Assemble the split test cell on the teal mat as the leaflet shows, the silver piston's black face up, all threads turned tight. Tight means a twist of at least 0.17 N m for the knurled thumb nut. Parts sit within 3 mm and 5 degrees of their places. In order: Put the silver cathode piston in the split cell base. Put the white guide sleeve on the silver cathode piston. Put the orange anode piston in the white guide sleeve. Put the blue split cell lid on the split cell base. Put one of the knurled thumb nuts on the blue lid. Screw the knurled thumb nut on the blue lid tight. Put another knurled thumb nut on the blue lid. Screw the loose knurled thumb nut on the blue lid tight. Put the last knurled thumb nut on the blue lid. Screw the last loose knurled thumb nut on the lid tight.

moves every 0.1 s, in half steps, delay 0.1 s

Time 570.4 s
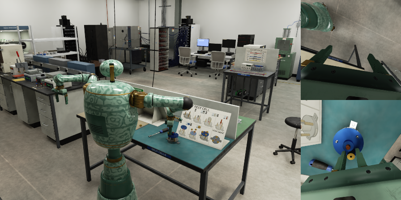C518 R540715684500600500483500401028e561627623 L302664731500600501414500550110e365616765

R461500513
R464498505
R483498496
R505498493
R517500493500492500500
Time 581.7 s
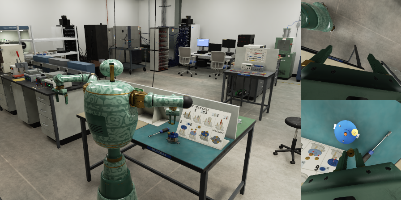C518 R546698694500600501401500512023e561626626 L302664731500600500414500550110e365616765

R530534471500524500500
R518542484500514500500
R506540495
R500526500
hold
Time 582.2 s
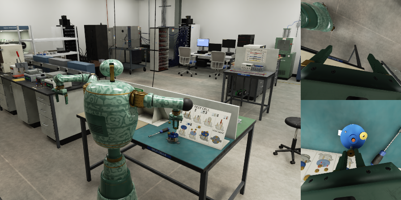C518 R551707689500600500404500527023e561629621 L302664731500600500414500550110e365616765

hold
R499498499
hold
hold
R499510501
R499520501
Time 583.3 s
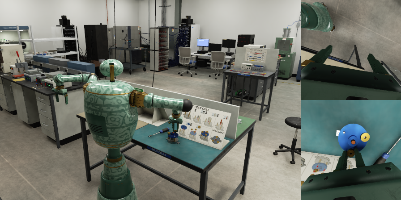C518 R551713690500600500404500527023e561631623 L302664732500600500414500550110e365616765

R499512499
R500508500
hold
hold
hold
R499504499499524501500
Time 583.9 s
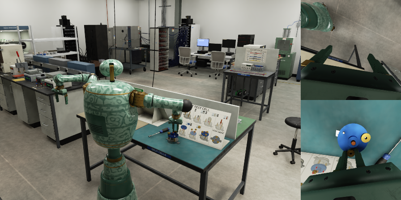C518 R551714690500600500404500527023e561632623 L302664731500600501414500550110e365616765

R499504499499550501500
R499504499500560500500
R499504499500558500510
R499504499500538500505
hold
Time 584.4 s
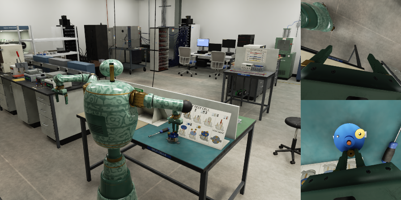C518 R551714690500600500420500561024e561633623 L302664731500600500414500550110e365616765

hold
hold
R500500500
R501504501
R508504509
R512500516
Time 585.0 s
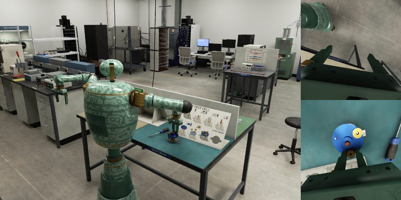C518 R551715690500600500424500565028e560634623 L302664731500600500414500550110e365616765

R506498516
R495498507
R481500487
R469498471
R478498469
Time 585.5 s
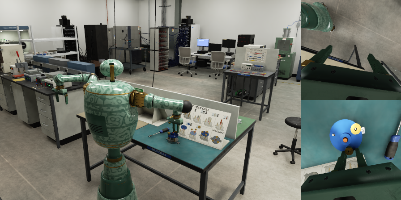C518 R552715691500600500424500566029e560634624 L302664732500600500414500550110e365616765

R501498480
R522500504
R531500526
R519500531
R499500520
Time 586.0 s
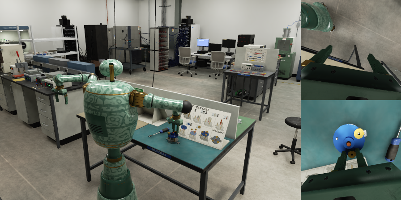C518 R552715690499600500424499565028e560634623 L302664731500600501414500550110e365616765

R476500494
R469498471
R479498468
R501498480
R521500506
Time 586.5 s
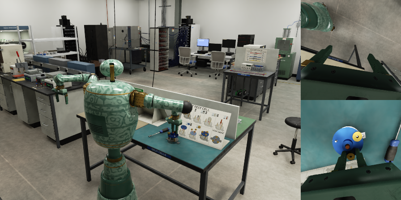C518 R549715688500600500424500565028e560634621 L302664731500600501414500550110e365616765

R529502527e503496527
R519502531
R497500518
R475498493
R469498471
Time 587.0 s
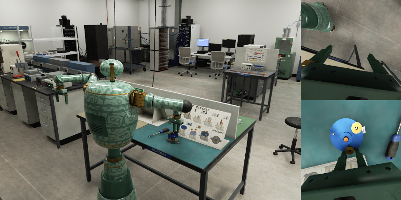C518 R553716692499600500424500565028e561634625 L302664732500600500414500550110e365616765

R481498469
R501498480
R524498506
R531500529
R518500532
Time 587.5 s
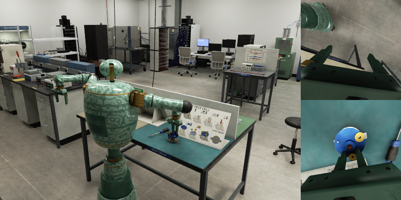C518 R551715688500600500424500565029e561633621 L302664731500600501414500550110e365616765

R497500518
R476498491
R469498471
R481498469
R501500480
